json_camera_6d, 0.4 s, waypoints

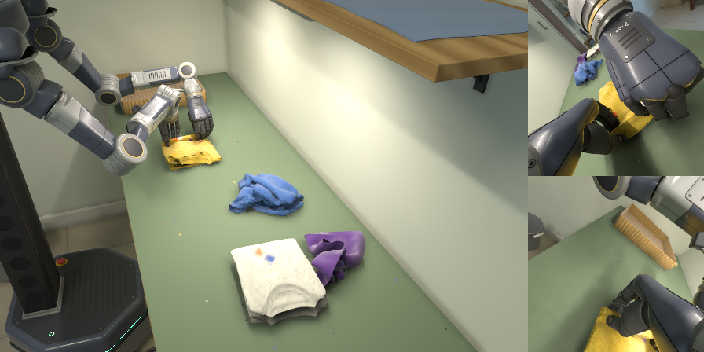R -358 -127 1541, 0 86 52, -33 -49 81, 5, tips 14 31 125, 21 50 125, 4 52 126, -13 48 122, -28 49 109. L -248 -150 1582, 1 86 52, -41 -47 78, 4, tips 15 -41 125, 21 -61 125, 3 -58 125, -13 -53 122, -28 -56 109. Base. Camera 1563, 1 -83 -56
{"right": {"position": [-0.358, -0.127, 1.541], "rotation": [-0.945, 0.170, -0.278, -0.326, -0.489, 0.809], "gripper": 0.005, "thumb": [0.014, 0.031, 0.125], "index": [0.021, 0.050, 0.125], "middle": [0.004, 0.052, 0.126], "ring": [-0.013, 0.048, 0.122], "little": [-0.028, 0.049, 0.109]}, "left": {"position": [-0.248, -0.150, 1.582], "rotation": [-0.913, 0.221, -0.342, -0.407, -0.468, 0.784], "gripper": 0.004, "thumb": [0.015, -0.041, 0.125], "index": [0.021, -0.061, 0.125], "middle": [0.003, -0.058, 0.125], "ring": [-0.013, -0.053, 0.122], "little": [-0.028, -0.056, 0.109]}, "base": [0.000, 0.000, 0.000]}

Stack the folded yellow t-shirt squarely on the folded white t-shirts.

{"right": {"position": [-0.355, -0.132, 1.535], "rotation": [-0.947, 0.166, -0.275, -0.321, -0.476, 0.819], "gripper": 0.000, "thumb": [0.017, 0.056, 0.116], "index": [0.020, 0.037, 0.119], "middle": [0.005, 0.044, 0.122], "ring": [-0.013, 0.046, 0.122], "little": [-0.028, 0.048, 0.109]}, "left": {"position": [-0.248, -0.156, 1.577], "rotation": [-0.913, 0.220, -0.343, -0.407, -0.466, 0.786], "gripper": 0.000, "thumb": [0.017, -0.063, 0.116], "index": [0.020, -0.051, 0.122], "middle": [0.004, -0.052, 0.123], "ring": [-0.013, -0.054, 0.122], "little": [-0.028, -0.056, 0.109]}, "base": [0.000, 0.000, 0.000]}
